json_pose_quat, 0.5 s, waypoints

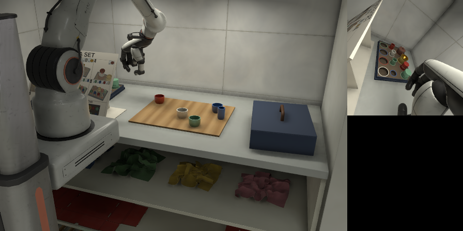R 681 126 142, 3 3 -100, 42 91 4, 23, tips 24 35 155, 24 98 157, 9 62 106, -14 57 94, -30 55 85. Base. Camera -620 -633 580, 84 36 -40, 39 -92 0
{"arm": {"position": [0.681, 0.126, 0.142], "rotation": [0.011, 0.215, 0.976, 0.020], "gripper": 0.023, "thumb": [0.024, 0.035, 0.155], "index": [0.024, 0.098, 0.157], "middle": [0.009, 0.062, 0.106], "ring": [-0.014, 0.057, 0.094], "little": [-0.030, 0.055, 0.085]}, "base": [0.000, 0.000, 0.000]}

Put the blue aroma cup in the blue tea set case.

{"arm": {"position": [0.662, -0.072, 0.141], "rotation": [0.007, 0.215, 0.977, 0.015], "little": [-0.030, 0.055, 0.084]}}
